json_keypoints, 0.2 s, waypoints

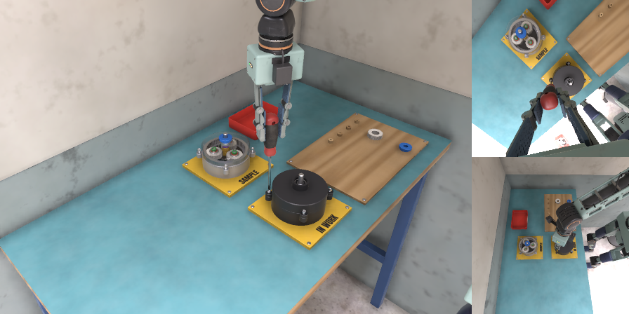R 550 139 1099, 0 0 -100, -49 -87 0, 32. Base. Camera 83 720 1583, 56 -57 -60, -72 -70 -1
{"arm": {"points": [549.7, 138.3, 1218.5, 562.4, 161.1, 1098.6, 537.2, 116.1, 1098.5]}, "base": [0.0, 0.0, 0.000]}

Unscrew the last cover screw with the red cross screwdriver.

{"arm": {"points": [548.8, 136.3, 1219.5, 557.6, 141.9, 1099.6, 540.6, 131.0, 1099.5]}}
